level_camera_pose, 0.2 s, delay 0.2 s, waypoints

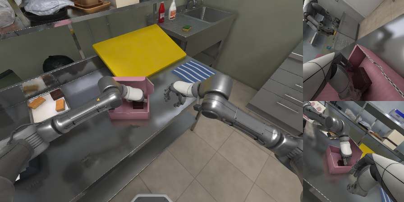R 96 477 412, -18 97 15, -71 -23 66, 30, tips 15 28 134, 25 73 136, 7 73 136, -10 44 71. L -79 581 503, 0 89 46, -100 0 -1, 42, tips 12 -10 134, 17 -90 136, 7 -47 74, -11 -44 66. Base. Head 0 49. Camera 1478, 0 75 66, 100 0 0
R524619353482597515429477566030t500500500i500500500m500500500r500500500 L480645376500589546400500499042t500500500i500500500m500500500r500500500 B500500500 E500500

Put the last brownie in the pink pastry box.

Rr500500499 L473633366499589546400500498042i500498500m500500505r500501504 E501500
